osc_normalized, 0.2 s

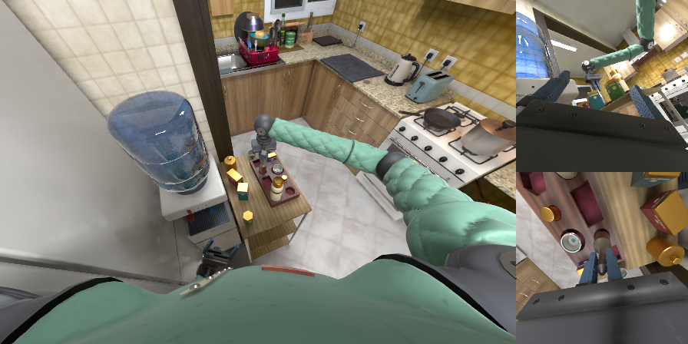R 697 -75 158, 0 0 -100, -12 99 0, 16. L 328 128 16, 41 -54 73, -18 -84 -52, 110. Base. Head -4 54. Camera 131 -7 831, 58 -4 -81, -7 -100 0

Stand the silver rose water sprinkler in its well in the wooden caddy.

[0.000, 0.000, -0.012, 0.000, 0.000, 0.000, 0.98, 0.000, 0.000, 0.000, 0.000, 0.000, 0.000, -1.00, 0.000, 0.000, 0.000, 0.000, 0.000]
